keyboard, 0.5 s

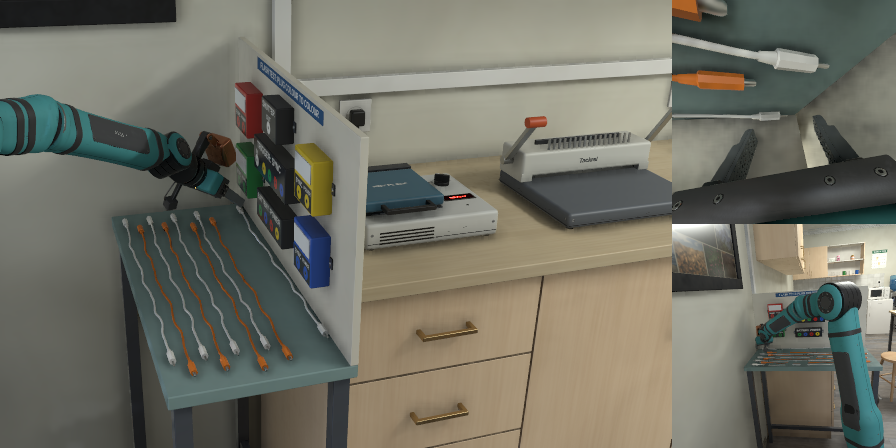R -231 758 1882, 49 64 59, -77 0 64, 70. Base. Camera 797, 1 40 92, 100 -3 0

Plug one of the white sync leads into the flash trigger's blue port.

> a1 f16 s1
